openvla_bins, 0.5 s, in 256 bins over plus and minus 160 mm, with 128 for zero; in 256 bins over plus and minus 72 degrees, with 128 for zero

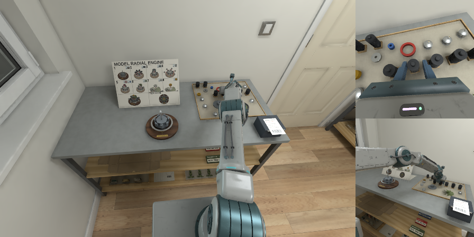R 339 -191 1152, 5 -5 100, 100 5 -4, 41. Base. Head -5 48. Camera 767, 0 -67 -74

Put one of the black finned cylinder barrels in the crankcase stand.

128 127 128 128 128 128 2 128 128 128 128 128
